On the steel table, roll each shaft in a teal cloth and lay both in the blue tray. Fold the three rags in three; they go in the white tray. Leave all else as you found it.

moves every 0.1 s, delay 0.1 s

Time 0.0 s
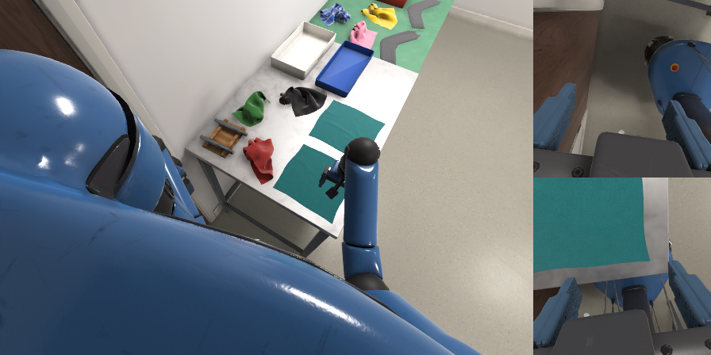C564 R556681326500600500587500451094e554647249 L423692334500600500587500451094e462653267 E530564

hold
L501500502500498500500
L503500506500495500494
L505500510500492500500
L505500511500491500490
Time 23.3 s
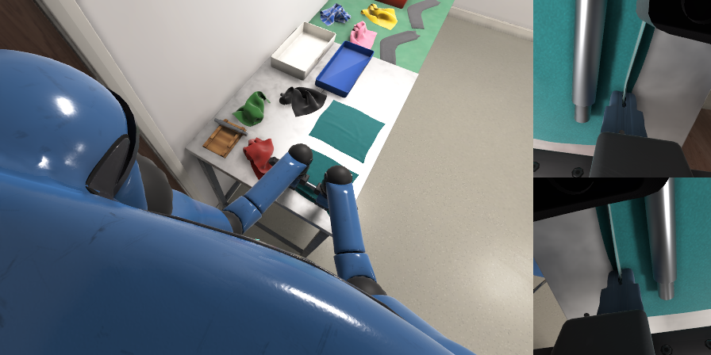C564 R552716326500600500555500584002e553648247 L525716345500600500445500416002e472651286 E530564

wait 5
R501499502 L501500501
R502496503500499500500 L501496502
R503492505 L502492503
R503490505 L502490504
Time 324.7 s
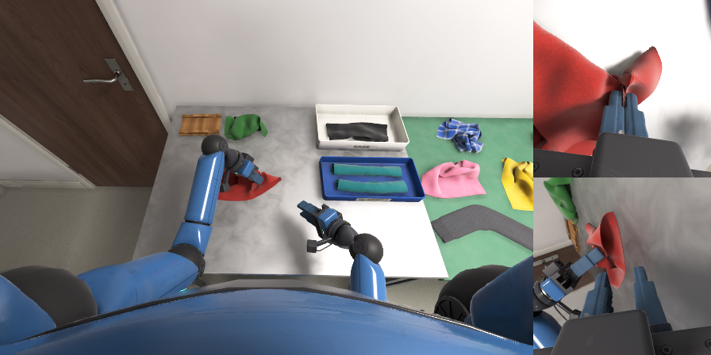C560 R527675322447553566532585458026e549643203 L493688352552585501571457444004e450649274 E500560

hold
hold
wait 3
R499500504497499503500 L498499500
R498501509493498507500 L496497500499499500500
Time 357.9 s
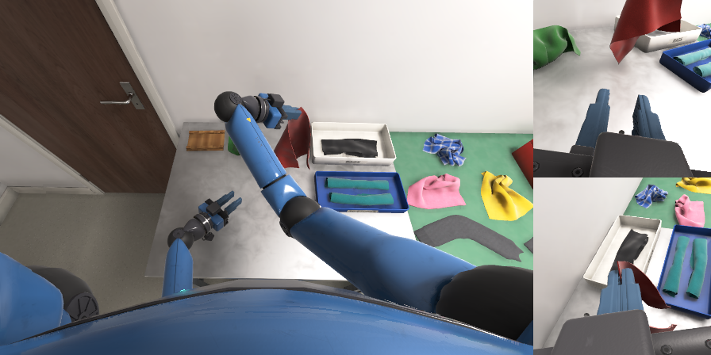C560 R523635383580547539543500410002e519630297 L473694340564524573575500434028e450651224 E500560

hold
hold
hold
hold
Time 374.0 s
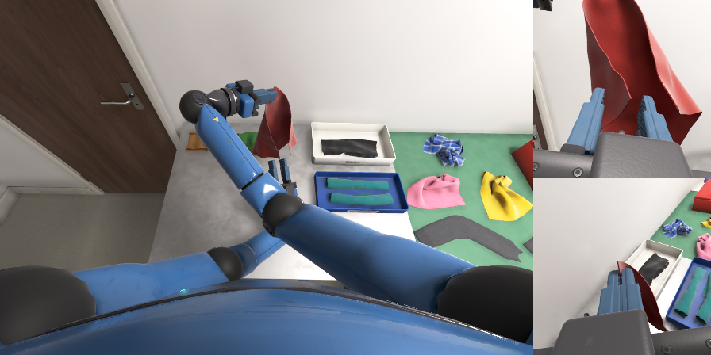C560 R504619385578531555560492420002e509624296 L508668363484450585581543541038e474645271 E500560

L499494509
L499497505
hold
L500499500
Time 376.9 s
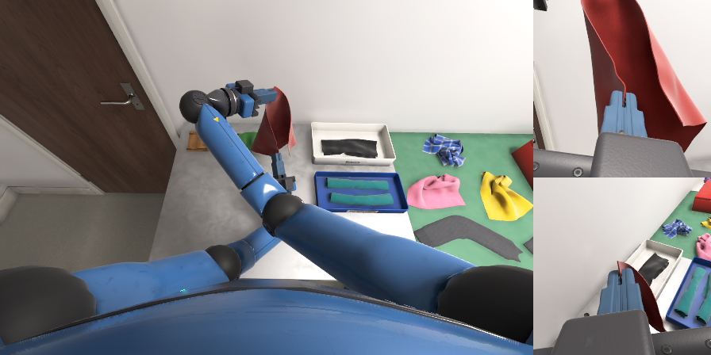C560 R504619385578531555560492420002e509624296 L507666367484450585581543541002e473645272 E500560

hold
hold
hold
hold
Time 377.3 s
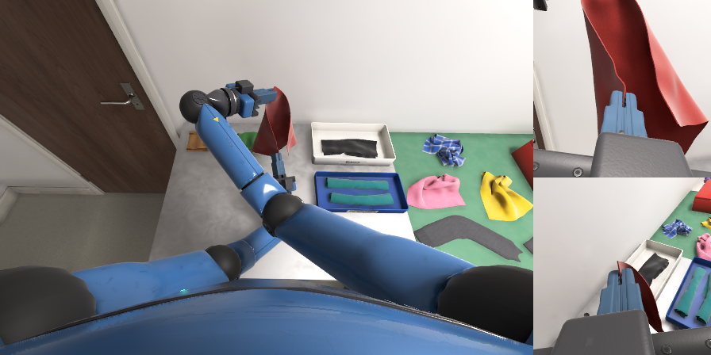C560 R504619385578531555560492420002e509624296 L507666367484450585581543541002e473645272 E500560

hold
hold
hold
hold
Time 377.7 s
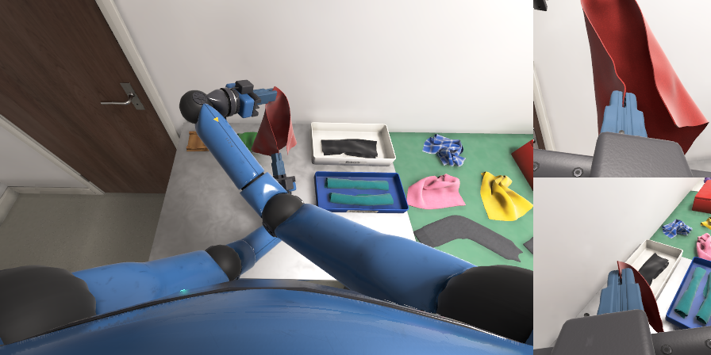C560 R504619385578531555560492420002e509624296 L507666367484450585581543541002e473645272 E500560

hold
hold
R504501499502498505500 L496500500497500501500
R508504498504497510500 L492500499493499502500
R510505496504497512500 L489500498491498502500
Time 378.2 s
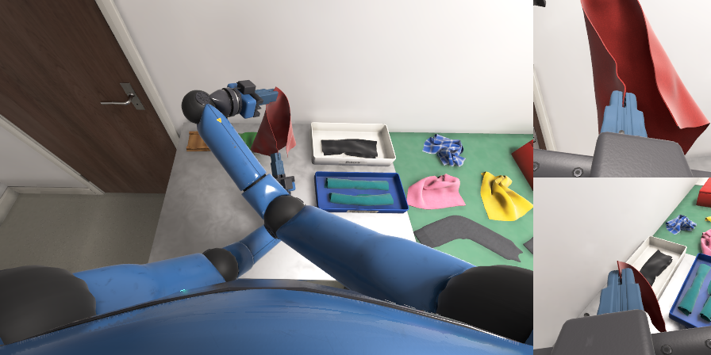C561 R505619385576533556561495421002e510625295 L506666367484452586580544540002e471646271 E500560

R511506496505497514500 L488500497491498502500
R513507496506496516500 L486501498490498503500
R513507497505496517500 L486501499488499503500
R512507497504497517500 L486501499487499503500
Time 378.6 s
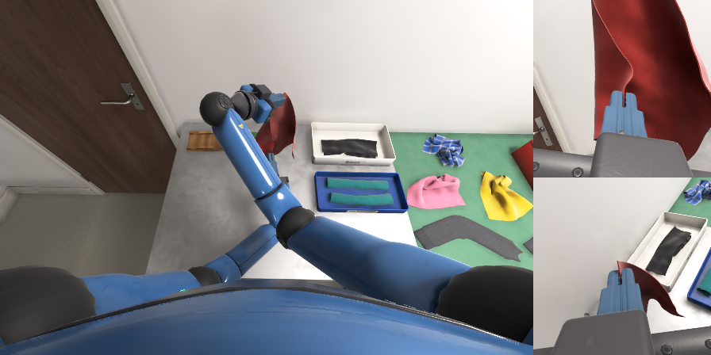C560 R510622384564544563564514425002e517632291 L501666367483464592578552535002e462651261 E500560

R511508497504498516500 L486501499487499503500
R510509497503499515500 L486500500487499503500
R509510497502499514500 L487500501487499503500
R509512498501500514500 L487500501486500503500
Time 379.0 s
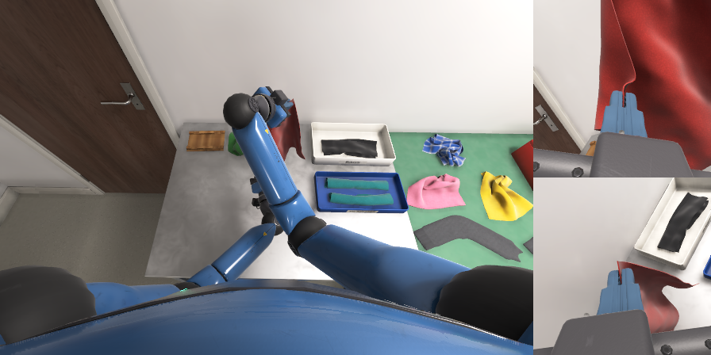C560 R515626382548556568560536428002e524638288 L494666366482485597574563523002e453653253 E500560

R509513498500500514500 L487499501484500503500
R509513497499501514500 L487498501484500503500
R508513497499501514500 L487498501484501502500
R507514497498501513500 L487498501483502502500
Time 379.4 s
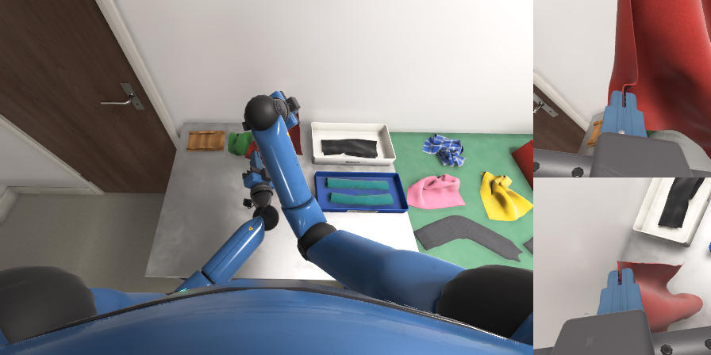C560 R519632381535565567550548428002e530641286 L488666367483508598572569507002e448654248 E500560

R507512498498502512500 L488498501483502503500
R505511498498502510500 L489498501484503503500
R504510497499502509500 L489499501484503502500
R504509498499503509500 L489499502484504501500
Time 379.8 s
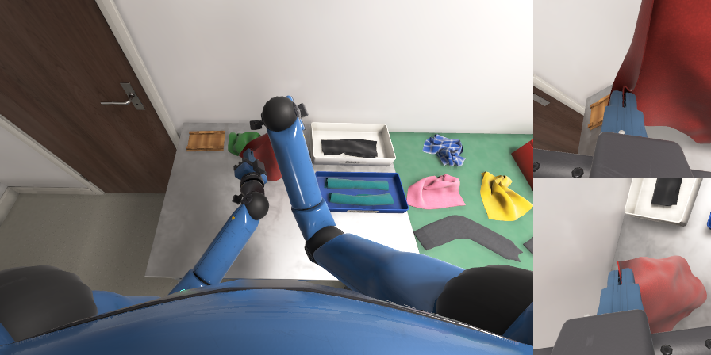C560 R521638380525572565540553425002e535643284 L483665367486531594569571486002e447654246 E500560

R503508498498503509500 L490498502484505500500
R503508497498503509500 L490497502484506500500
R503507497498503508500 L491497503484507499500
R502507498498503507500 L491497503485508499500
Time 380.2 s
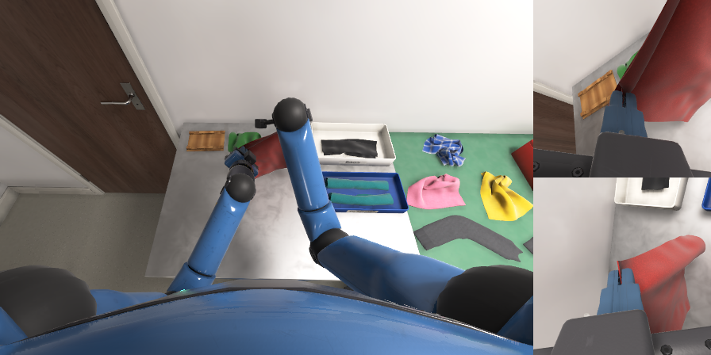C560 R523642379517577562529556422002e538644283 L478664368494553585567565464002e448654248 E500560

R502506499498503506500 L491496503486508498500
R502505499497503505500 L491496503487509498500
R501505498497504504500 L492495503488510498500
R501504498498504502500 L491494503489511497500
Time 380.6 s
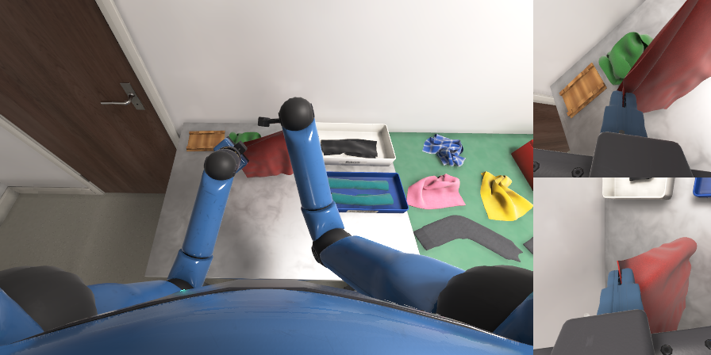C560 R523645378513581558520555419002e539644283 L475662370508569572563553443002e449653256 E500560

R501504499498503501500 L491493503491511496500
R500504499498503501500 L492492504492512494500
R500503498498503500500 L492492505493513494500
R500503498498503499500 L492492505495513493500
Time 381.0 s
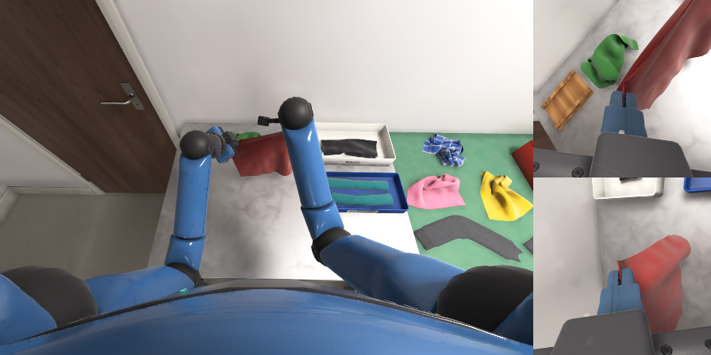C560 R523647378514583555515553416002e539644284 L472658371524575561555541428002e449651265 E500560

R500503499498503500500 L493492505495513492500
R500503499498503500500 L493492505495513492500
R501502499497503499500 L493493504496513492500
R500502499497504499500 L494494504496514491500
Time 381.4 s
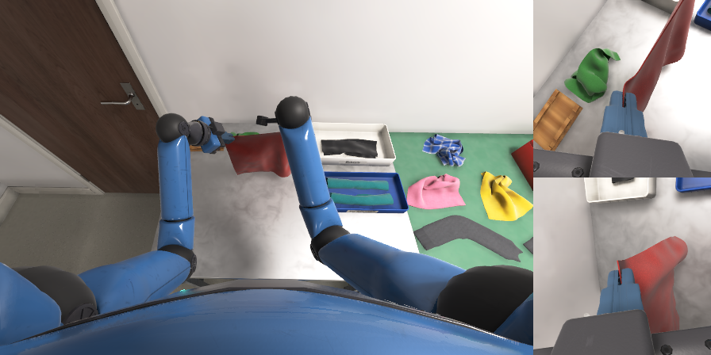C560 R523649377516585551511550414002e538643285 L470654373548574547541528413002e445649274 E500560

R499502499498504498500 L495495505495514491500
R499501499498503498500 L495495505495513490500
R499501499498503498500 L496495504496513490500
R500501499498503498500 L497495504497511491500
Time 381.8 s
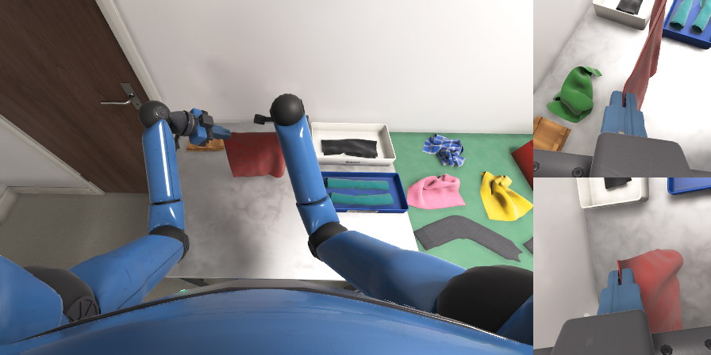C560 R522650376520586547508547412002e537642286 L468652375565569532526519405002e440645284 E500560

R500501499498502499500 L497496503498508492500
hold
L499500500499501499500
hold
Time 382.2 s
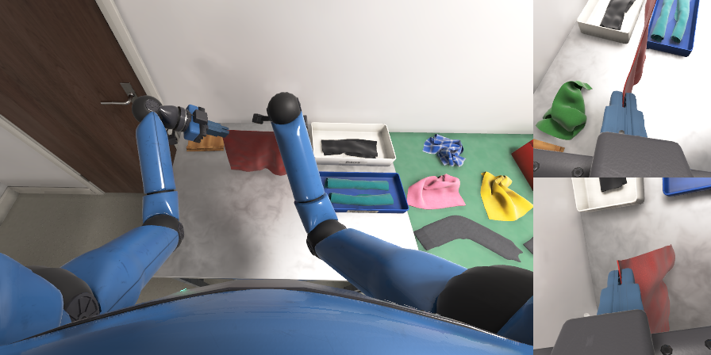C561 R522650376522587545506544411002e536641287 L467650376576561521516514402002e437641289 E500560

hold
L499501501
hold
hold
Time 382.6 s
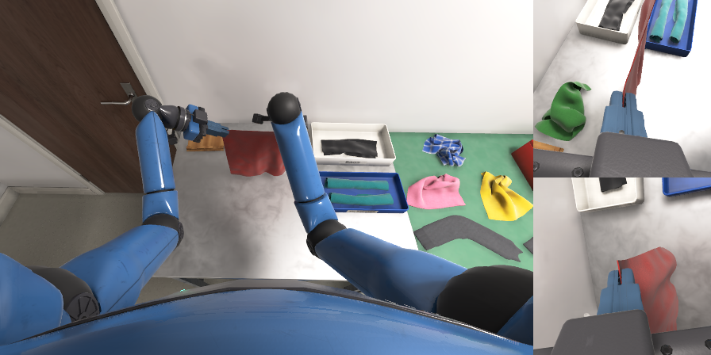C560 R522650376522587545506544411002e536641288 L467650376576561521515514402002e437641290 E500560

hold
hold
hold
hold
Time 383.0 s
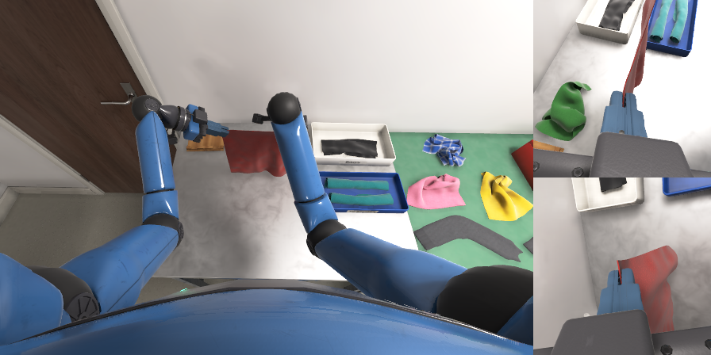C560 R522650376522587545506544411002e536641287 L467650376576561521515514402002e437641290 E500560

hold
hold
hold
hold
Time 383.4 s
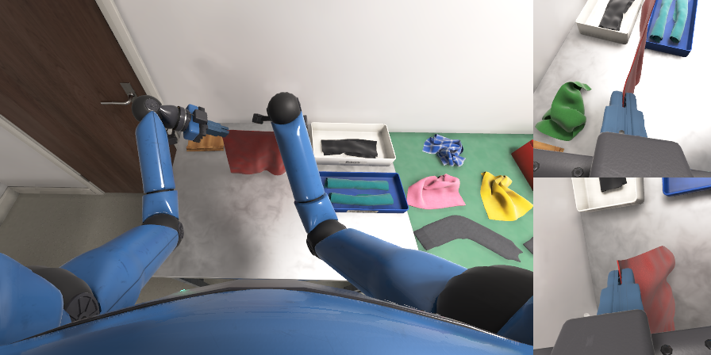C560 R522650376522587545506544411002e536641287 L467650376576561521515514402002e437641290 E500560

hold
hold
hold
hold
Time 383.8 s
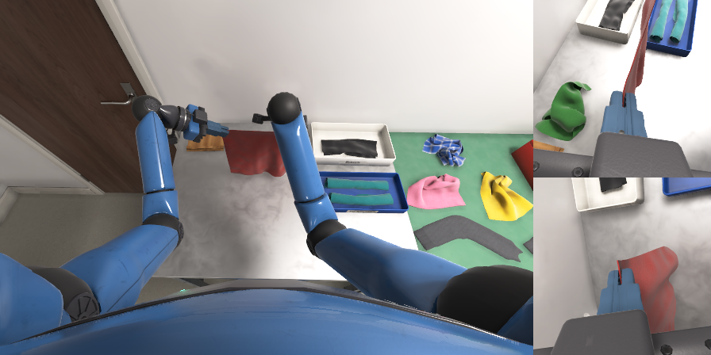C560 R522650376522587545506544411002e536641287 L467650376576561521515514402002e437641290 E500560

hold
hold
hold
hold
